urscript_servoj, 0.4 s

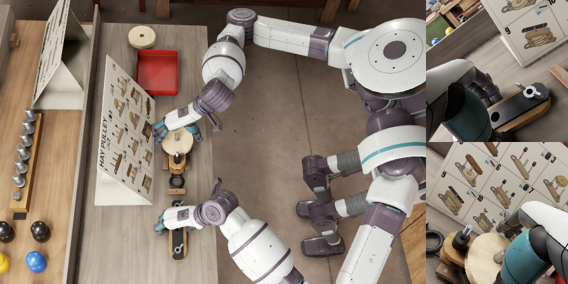R joints 109 31 -68 113 -134 97 -110, 746 1 91, -1 0 -100, 100 0 -1, 119, tips 21 -14 152, 34 130 154, 9 130 155. L joints 90 61 -52 116 50 -77 49, 748 298 20, 0 0 -100, -100 -1 0, 54, tips 22 -21 153, 34 -95 155, 9 -95 155. Torso joints 288. Base. Camera 779 853 1507, -9 -51 -86, -100 4 8
servoj([1.9104, 0.5346, -1.1907, 1.9712, -2.3417, 1.6976, -1.9166]) # right
rq_move(0) # right
set_thumb([0.021, -0.014, 0.152]) # right
set_index([0.034, 0.130, 0.154]) # right
set_middle([0.009, 0.130, 0.155]) # right
servoj([1.5644, 1.0716, -0.9138, 2.0290, 0.8669, -1.3366, 0.8543]) # left
rq_move(140) # left
set_thumb([0.022, -0.021, 0.153]) # left
set_index([0.034, -0.095, 0.155]) # left
set_middle([0.009, -0.095, 0.155]) # left
set_torso([0.288])
set_base([0.000, 0.000, 0.0000])

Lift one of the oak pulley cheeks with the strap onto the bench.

servoj([1.9013, 0.5371, -1.1975, 1.9715, -2.3529, 1.6871, -1.9139]) # right
rq_move(66) # right
set_thumb([0.021, 0.004, 0.154]) # right
set_index([0.034, 0.116, 0.155]) # right
set_middle([0.009, 0.116, 0.155]) # right
servoj([1.5761, 1.0296, -0.9184, 2.0399, 0.8466, -1.3787, 0.8811]) # left
rq_move(94) # left
set_thumb([0.022, -0.010, 0.153]) # left
set_index([0.034, -0.106, 0.155]) # left
set_middle([0.009, -0.107, 0.155]) # left
set_base([0.000, 0.000, 0.0001])
